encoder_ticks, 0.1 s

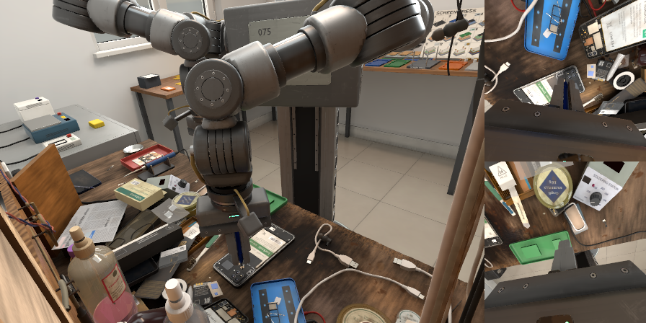R joints 112 18 -111 136 -66 5 50, 367 -140 92, 0 0 -100, -42 -91 0, 0. L joints 99 -5 -114 64 -71 19 9, 591 18 47, 0 0 -100, 48 -88 0, 8. Torso joints 618. Base. Camera 915 199 425, -80 -38 -47, -37 92 -11
3320,2253,786,3597,1299,2102,2620,0,3174,1990,748,2774,1242,2263,2146,8,618,0,0,2048

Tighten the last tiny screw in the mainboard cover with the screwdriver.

3319,2253,785,3597,1299,2101,2620,0,3172,1997,755,2781,1237,2254,2482,0,619,0,0,2048
